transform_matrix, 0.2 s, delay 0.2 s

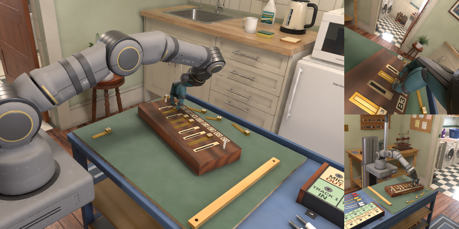R 578 35 76, -24 3 -97, 25 97 -3, 13, tips 13 21 104, 13 58 105, 6 36 62. Base. Camera -71 -576 540, 63 60 -49, 71 -70 5
matrix: -0.939 0.249 -0.237 0.578 0.249 0.968 0.029 0.035 0.237 -0.032 -0.971 0.076; gripper: 0.013; thumb: 0.013 0.021 0.104; index: 0.013 0.058 0.105; middle: 0.006 0.036 0.062
base: 0.000 0.000 0.000

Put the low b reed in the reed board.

matrix: -0.820 0.567 -0.083 0.521 0.567 0.823 0.028 0.059 0.084 -0.024 -0.996 0.093; gripper: 0.014
